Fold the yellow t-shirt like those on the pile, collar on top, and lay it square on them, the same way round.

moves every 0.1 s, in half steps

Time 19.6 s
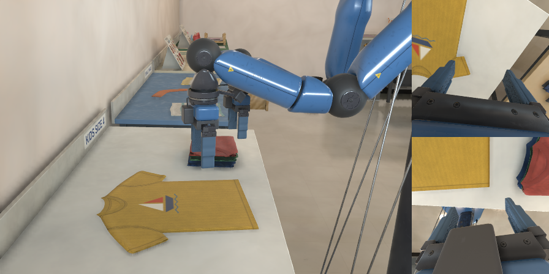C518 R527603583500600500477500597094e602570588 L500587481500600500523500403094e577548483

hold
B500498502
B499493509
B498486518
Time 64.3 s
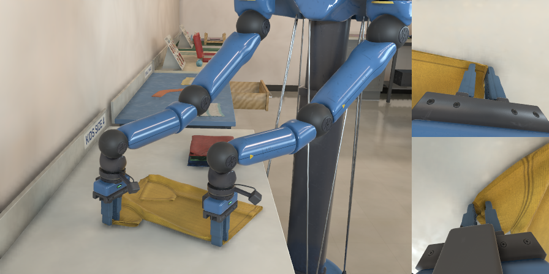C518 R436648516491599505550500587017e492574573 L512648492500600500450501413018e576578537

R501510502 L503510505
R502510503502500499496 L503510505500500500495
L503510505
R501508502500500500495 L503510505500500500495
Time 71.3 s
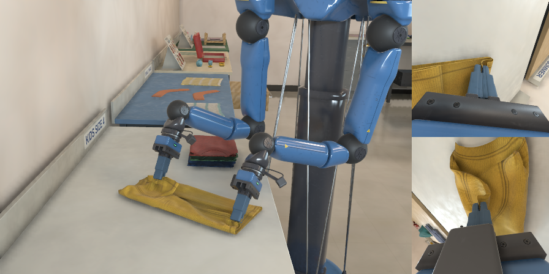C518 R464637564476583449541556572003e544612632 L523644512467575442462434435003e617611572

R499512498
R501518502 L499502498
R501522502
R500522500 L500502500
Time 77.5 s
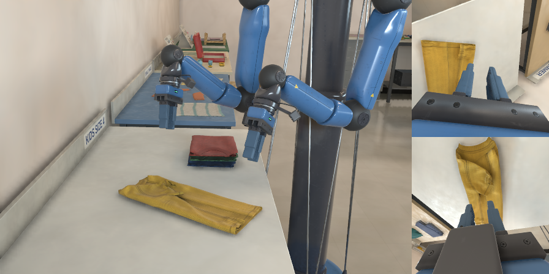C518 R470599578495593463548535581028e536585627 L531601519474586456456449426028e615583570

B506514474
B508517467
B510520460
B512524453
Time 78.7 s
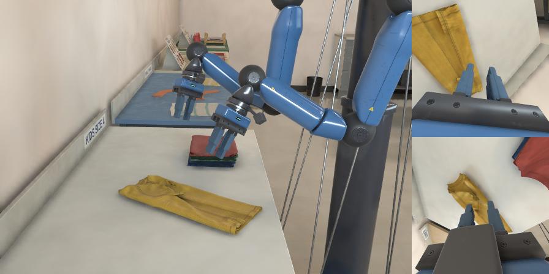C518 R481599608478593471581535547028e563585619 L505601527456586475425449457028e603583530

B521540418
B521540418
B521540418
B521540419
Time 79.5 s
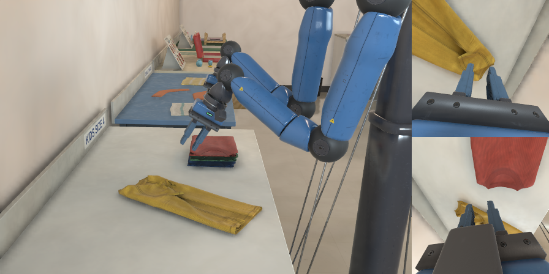C518 R504598628466593485594535504028e581585600 L487601545449586498414449497028e575583502

B517533435
B515530439
B513527445
B512524452
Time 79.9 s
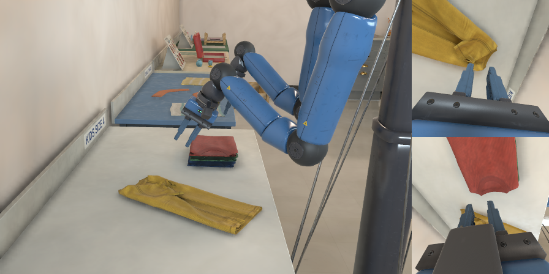C518 R515599632464593491593534486028e586585590 L483601554450586508415449513028e561583496

B510521459
B508517465
B506514472
B505510480
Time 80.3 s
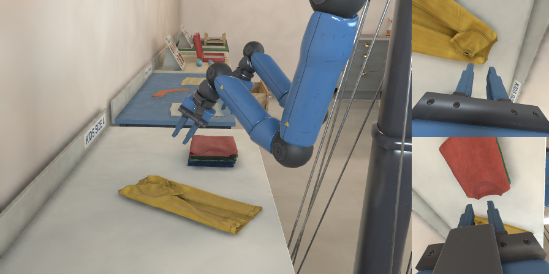C518 R522599634463593495591534476028e587585584 L481601560451586513417449523028e553583493

B503506488
hold
hold
hold
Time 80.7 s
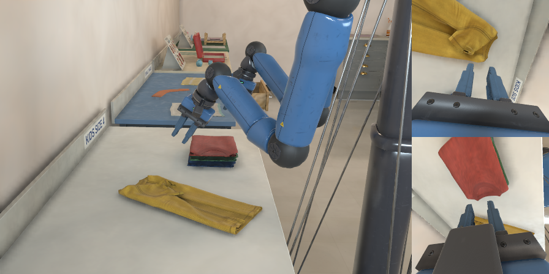C518 R523599635463593496590534474028e588585583 L481601561452586514417449524028e551583493

R504502483503488501500 L507502493499502498500
R505506466504474500500 L513506483498502497500
R504508457506468498500 L516506476498502494500
R505506459507468500500 L517506478498502494503
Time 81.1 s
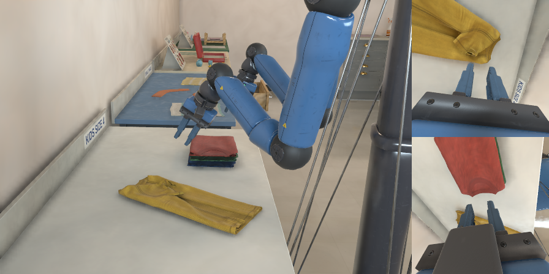C518 R524600629464593493593535489028e590585580 L484602558454588514416452526028e553583490

R507508458506468501500 L515508479497502495500
R507510458504468500500 L516508480497504495500
R508508460506466498500 L518506479497504492500
R507508458507466500503 L517508478497502492500
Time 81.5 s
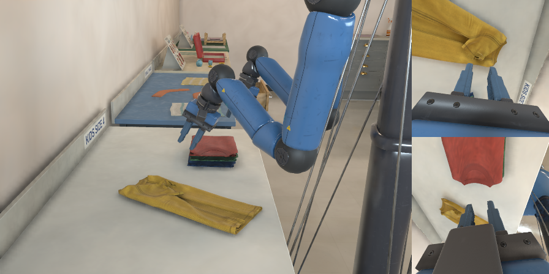C518 R525602620467594489593535515028e594585576 L487604554459590513415456529031e554584487

R506508456507466500500 L517508478497502495500
R506508456506466498500 L518508477497504495500
R507508455504464500500 L518508477497504495500
R507508455504464500500 L517508478497502495500
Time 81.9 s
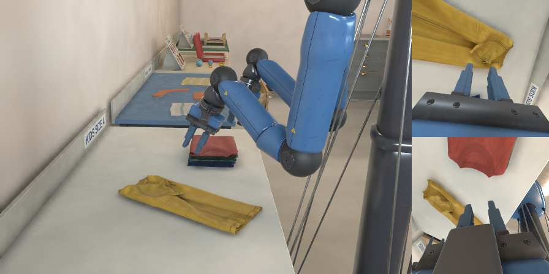C518 R527604610470594485585533540031e599585573 L491606549462592512414460532031e557585483

R507510455507464500500 L517508478497502492500
R507510455507464500500 L518508477497504492500
R507508455507464500500 L518508477497504495500
R506508454507464500500 L518508477497504495503
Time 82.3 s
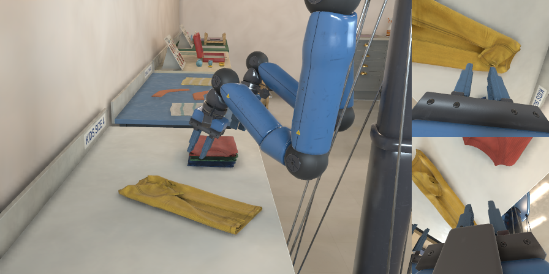C518 R528606600475595483571530564031e604584571 L495608544467594511413465535031e560585480

R506510454506464498500 L518508477497504492500
R507510455506464498503 L520508476497502492500
R507508455507462500500 L519508474496502493500
R507508455506462501500 L518508477497504495500
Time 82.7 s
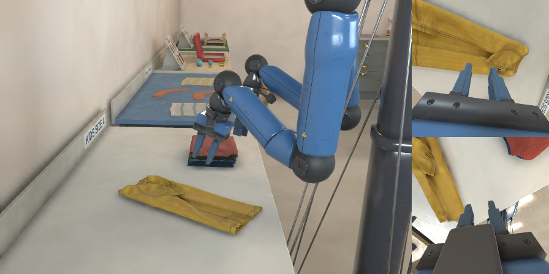C518 R530608590480596482550525583034e609583572 L499609538472596510412471537034e562585476

R509510454504464500500 L518508477497504495500
R509510454506464498500 L519508474497502492500
R507508455507462500500 L519508474497502492500
R507508455507462500500 L518508477496504493500
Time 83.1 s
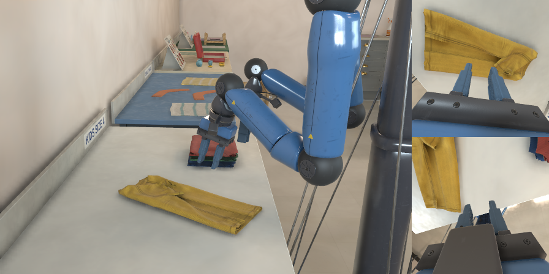C518 R532610580486597482524521595034e613582575 L503611533477597509412476540034e565585472

R507510455507462500500 L518508477496504493503
R506510456506464498500 L518508477497504495500
R507510455506464498500 L518508477498504494500
R507508455507464500503 L518508477497502492500
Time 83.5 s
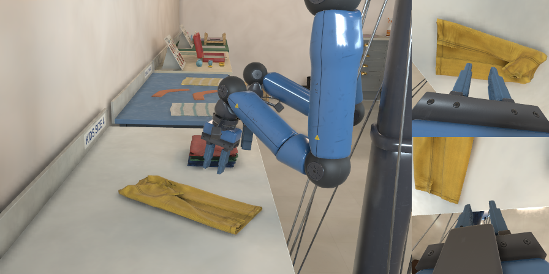C518 R533612570491598485497515599034e614582580 L507613528482598507412481543034e569585469

R508508457506464501500 L517508475496502493500
R507508458504464500500 L517508475497504495500
R507508458506464498500 L518508477497504495500
R506508456506464498500 L518508477497502492500
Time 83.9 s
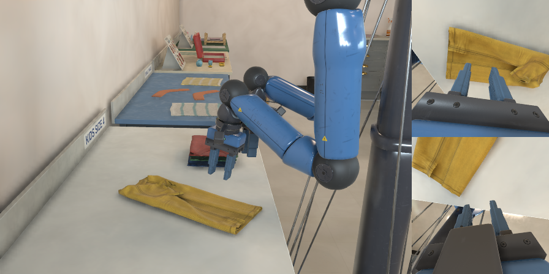C518 R535614561495599488470510595037e612583584 L511615522487599505412486546037e572584466

R507510458506464498500 L518508477497502492500
R505510459506466501500 L517508478497504495500
R505508459506466501500 L517506478497504495500
R506506461506466498500 L518506477497502495503
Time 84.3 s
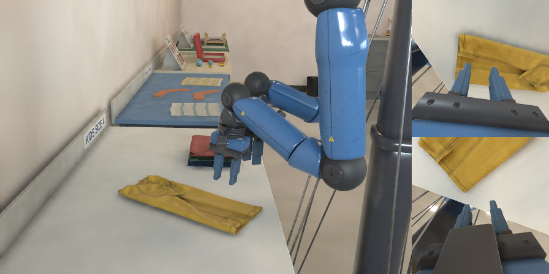C518 R536616552497600492445505584037e607583587 L515617517492600503413491548037e575584464

R506508461506466498500 L518506479497502495500
R506508461504468500503 L516506480498504494500
R505508464504468500500 L517508478497504492500
R505506464506468498500 L517508478497502495500
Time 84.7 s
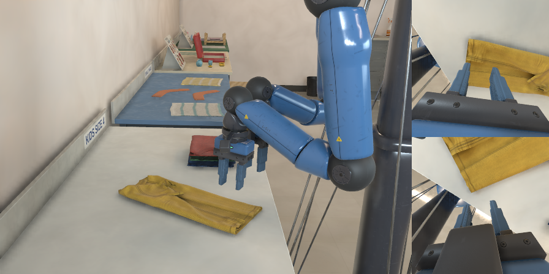C518 R538618543500600496426502567041e602584587 L519618513497600502414496550040e579583462

R505508464506470498500 L515506479497502495500
R505506466504472500500 L514506482497502495500
R502504480503482501500 L508504490
hold
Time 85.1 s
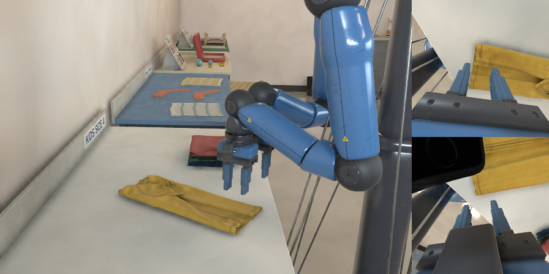C518 R539620536500600500414500552040e597585585 L522620509500600500414500551040e581582460

R500500500 L500498500
hold
hold
L500500500
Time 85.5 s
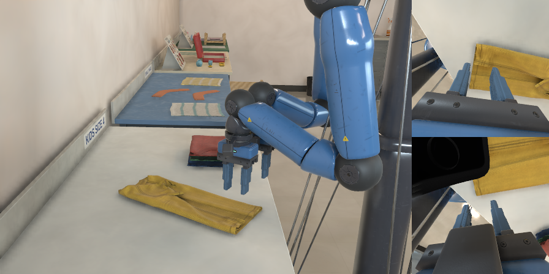C518 R539620536500600500414500552040e597585585 L522620509500600500414500551040e582582460

R500504500 L500504500
R500514500e500514500 L500516500e500516500
R500530500e500532500 L500530500e500532500
R500542500e500542500 L500542500e500542500
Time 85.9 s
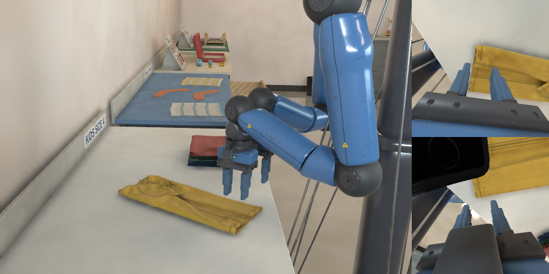C518 R539625536500600500414500552040e597588585 L522625509500600500414500551040e582585460

R500552500e504542502 L500550500e502542499
R500550500e503542501 L500550500e502542499
R500542500e500542500 L500544500e502542499
R500540500e500542500 L500540500e500542500
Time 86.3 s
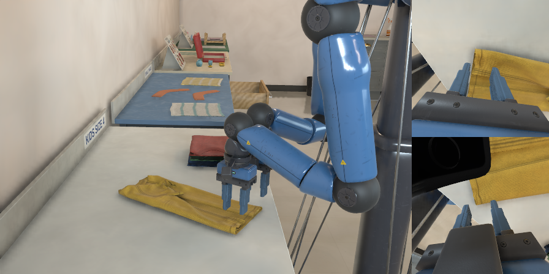C518 R539635536500600500414500552040e598597585 L522635509500600500414500551040e582594460

R500538500e500542500 L500538500e500542500
R500540500e500540500 L500540500e500540500
R500536500e500540500 L500536500e500540500
R500524500e496540498 L502524499e498540504
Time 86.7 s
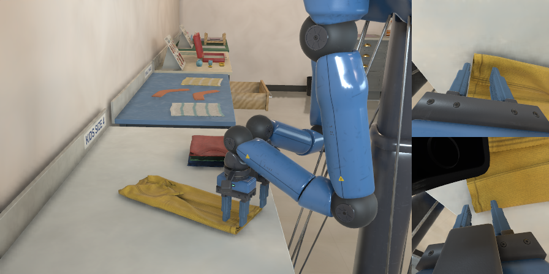C518 R539644536500600500414500552040e598606585 L522644509500600500414500551040e582603460

R500508500
L500502500
hold
hold
hold
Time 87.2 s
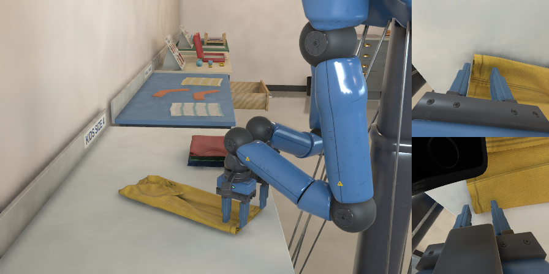C518 R539644536500600500414500552040e597609585 L522644509500600500414500551040e582606460

R500502500 L500502500
R500508500501500502500 L500506500501502502500
R500512500503500505500 L500512500503502505500
R501512497504500507500 L499516498504500507500
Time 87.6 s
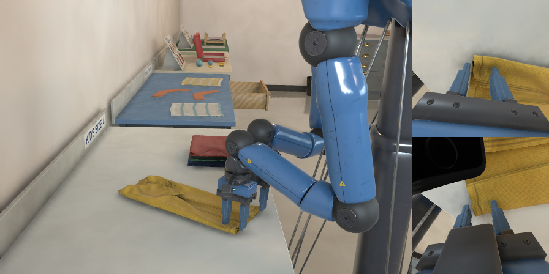C518 R538646536498600502414497552040e598609586 L522646509497600501415497552040e583606459

R501508497504500507500 L499516498506500506500
R499506498504500507500 L501510497506500506500
R499506498504500507500 L499504498504500507500
L500502500
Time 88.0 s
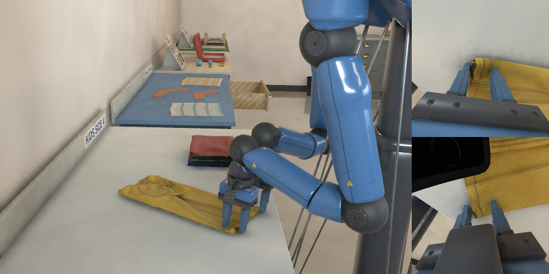C518 R538647536493600505415491551040e598609587 L522648509493600505415492552040e586604456

L500504500
L500504500
R500502500 L500504500
R500504500
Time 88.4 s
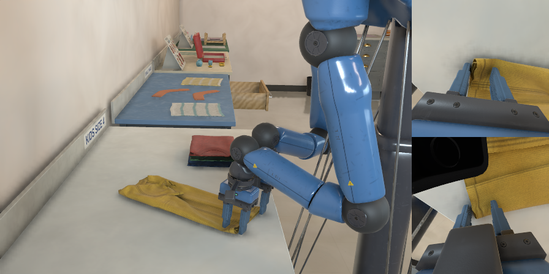C518 R538648536493600505415491552040e598609587 L522648509493600505415491552040e587604456

L500506500
hold
L500504500
R498502501
hold
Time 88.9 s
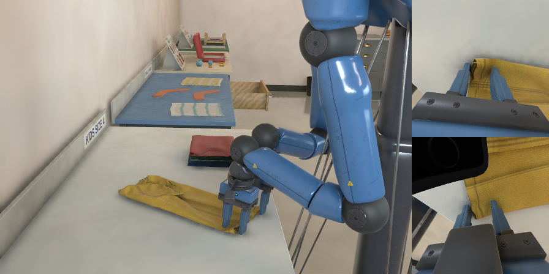C518 R538648536493600505415491551040e598609587 L522648509493600505415491552040e587604456

R500500500
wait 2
R500502500
hold
R500504500 L500506500
R500504500500500500496 L500506500500500500496
L500504500
hold
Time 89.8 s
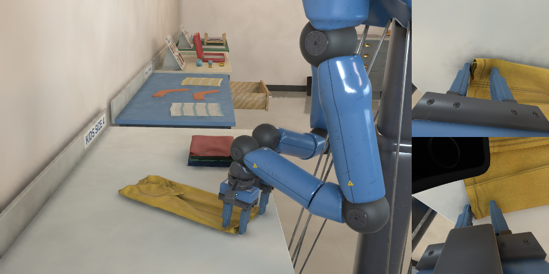C518 R538648536493600505415491552037e598609587 L522648509492600504415491552040e587604456

hold
R500502500500500500497
L500506500
R498504501500500500497 L500506500500500500496
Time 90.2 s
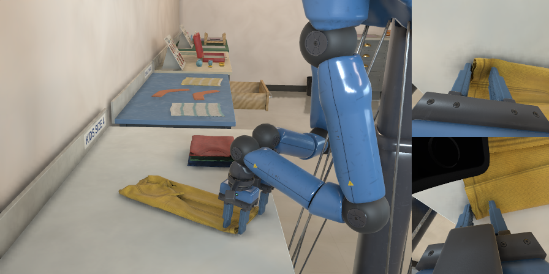C518 R538648536492600505415491552034e598609587 L522648509492600505415491552036e587604456

L498504501
R499504503499500498497 L498504501499500498496
hold
R498504501500500500495 L498506501499500498495
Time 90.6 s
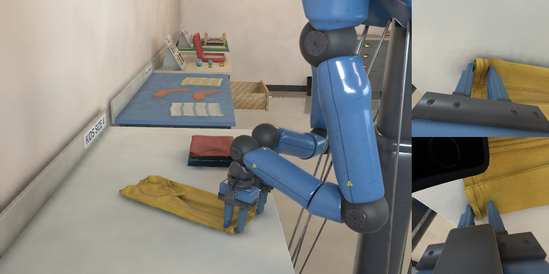C518 R538648536492600504415491552025e599609587 L521648509492600505415491552025e586604456

R497504502
R498504504501500497496 L498506501500500500496
hold
R498506501499500498495 L497506499501500497496
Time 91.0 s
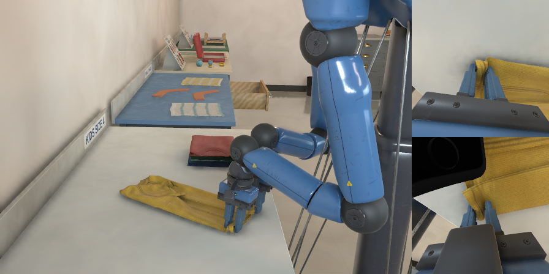C518 R538648536492600504415491552017e598609587 L521648509492600505415490552018e586604456

R498506504500500500500
R498504504502500499495 L498506501499500498495
hold
R498506501499500498495 L497506499499500498495
